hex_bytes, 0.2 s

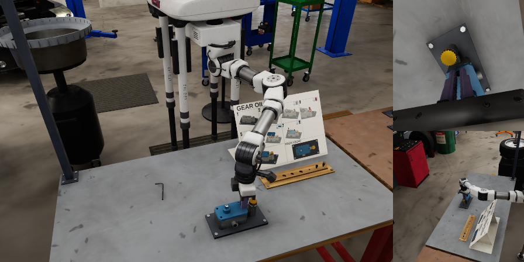R 139 790 726, 1 100 1, 8 1 -100, 8. Base. Camera 872, -2 55 83, 100 3 0

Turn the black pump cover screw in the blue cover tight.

7F87F38017FE802DABFFF800800800
